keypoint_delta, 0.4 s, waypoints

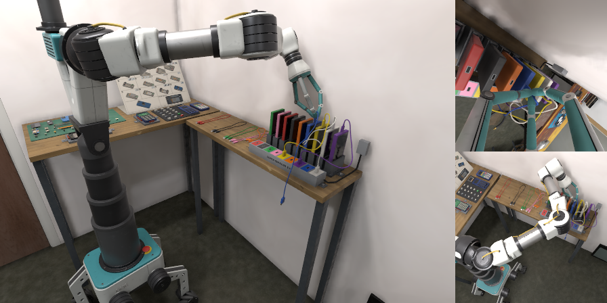R 322 320 895, 37 82 -44, 53 -58 -63, 0, tips 0 -5 198, 4 3 201, -5 4 201. Base. Camera 1358, 0 47 88, 100 0 0

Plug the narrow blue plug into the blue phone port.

R500499500488512513510487486t500511496i481489489m520488489
